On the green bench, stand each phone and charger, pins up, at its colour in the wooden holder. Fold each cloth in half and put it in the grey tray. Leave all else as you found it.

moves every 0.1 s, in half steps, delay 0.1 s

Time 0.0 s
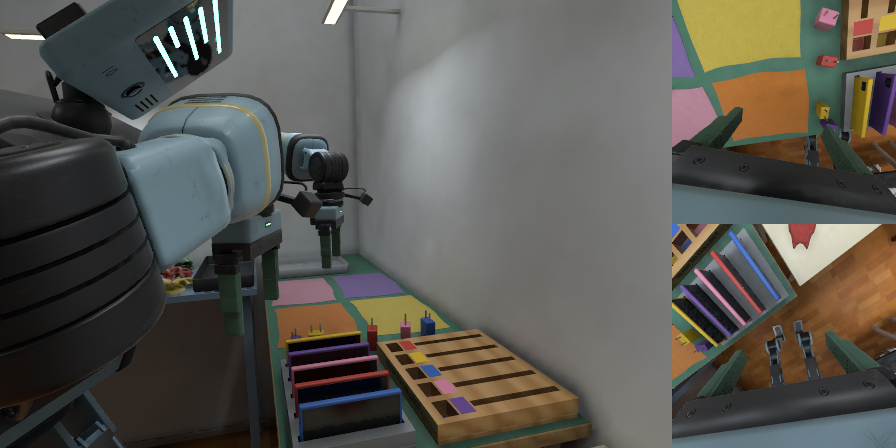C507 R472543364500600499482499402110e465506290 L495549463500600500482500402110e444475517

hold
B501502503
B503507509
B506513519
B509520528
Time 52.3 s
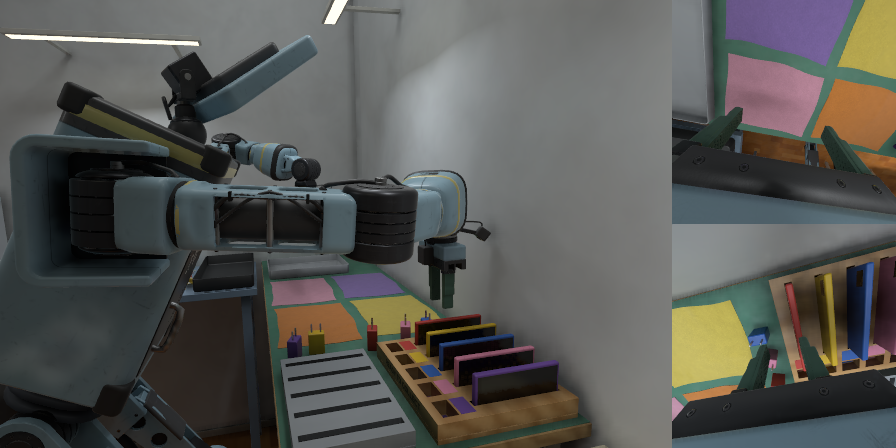C507 R552567437500600500521500402042e513514370 L476549537500600500520500402110e408475568

R482514547500502500500
R488524532
R494536519
R499544508
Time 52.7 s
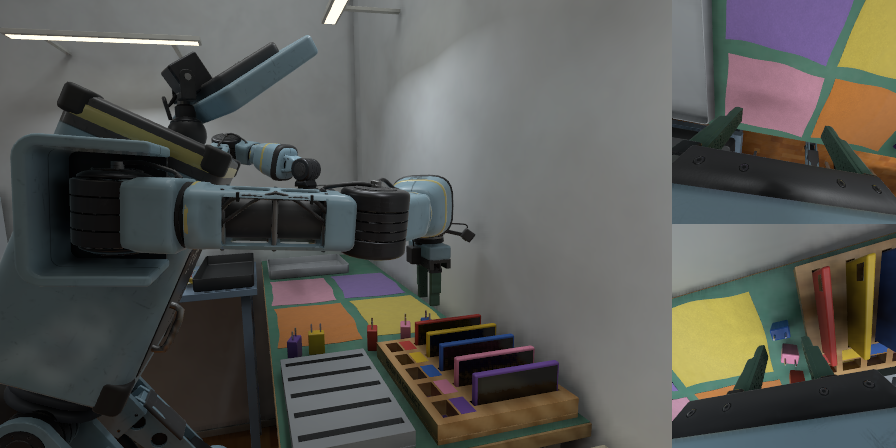C507 R548570446500600500520500402048e512516379 L476549537500600500520500402110e408475568

R499546502
R500544500
R500538500
R500528500
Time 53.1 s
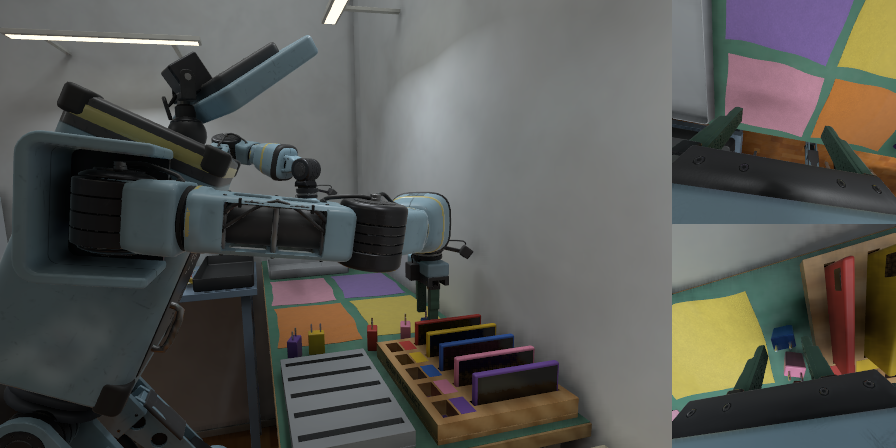C507 R548580447500600500520500402048e511520380 L476549537500600500520500402110e408475568

R500520500
hold
hold
hold
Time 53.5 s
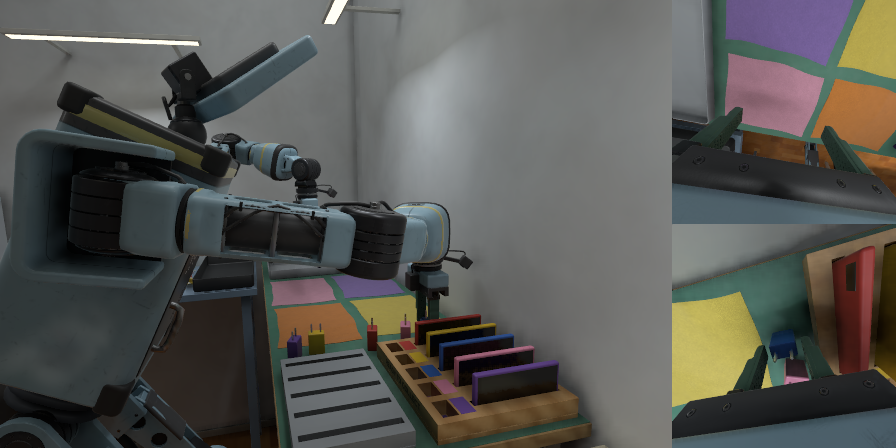C507 R548584447500600500520500402048e511523381 L476549537500600500520500402110e408475568

hold
R500500500500500500496
hold
R500500500500500500496
hold
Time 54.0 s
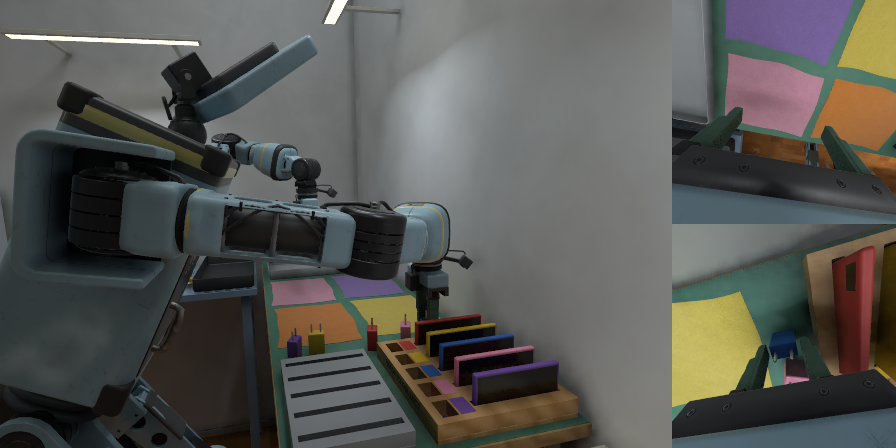C507 R548584447500600500520500402044e511523380 L476549537500600500520500402110e408475568

R500500500500500500496
hold
R500500500500500500496
hold
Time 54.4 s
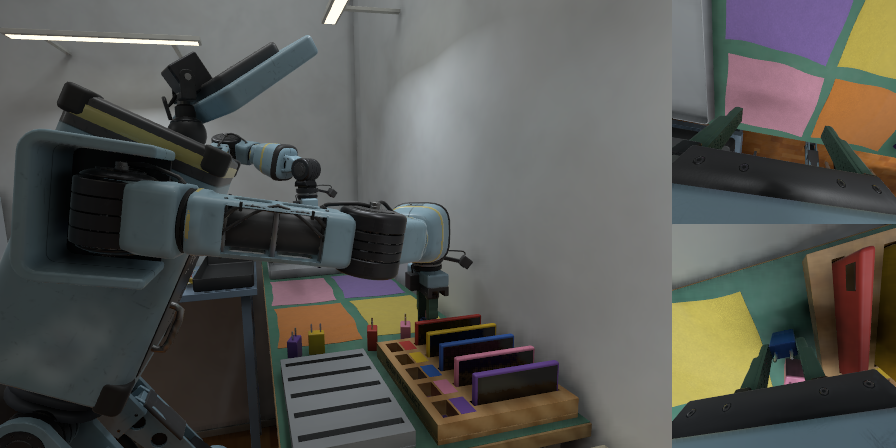C507 R548584447500600500520500402036e511523380 L476549537500600500520500402110e408475568

R500500500500500500496
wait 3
R500490500
R500478500
R500462500
